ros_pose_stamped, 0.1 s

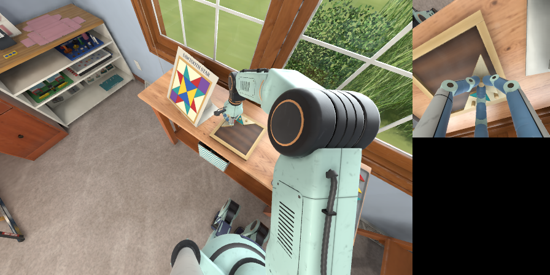R 431 390 75, 0 -1 -100, 82 57 -1, 7, tips 0 -12 146, 10 6 146, -10 6 146. Base. Camera 32 248 689, 35 27 -90, 60 -80 0
pose: {position: {x: 0.4307, y: 0.3900, z: 0.0746}, orientation: {x: 0.466, y: 0.885, z: -0.006, w: 0.001}}
gripper: {position: 0.0072}
thumb: {thumb_x: 0.0000, thumb_y: -0.0115, thumb_z: 0.1462}
index: {index_x: 0.0102, index_y: 0.0056, index_z: 0.1464}
middle: {middle_x: -0.0101, middle_y: 0.0058, middle_z: 0.1462}
base: {forward: 0.0000, left: 0.0000, turn_left: 0.000}

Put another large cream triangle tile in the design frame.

pose: {position: {x: 0.4291, y: 0.4001, z: 0.0618}, orientation: {x: 0.454, y: 0.891, z: -0.005, w: 0.002}}
gripper: {position: 0.0000}
thumb: {thumb_x: 0.0000, thumb_y: -0.0044, thumb_z: 0.1428}
index: {index_x: 0.0015, index_y: 0.0007, index_z: 0.1417}
middle: {middle_x: -0.0015, middle_y: 0.0009, middle_z: 0.1417}
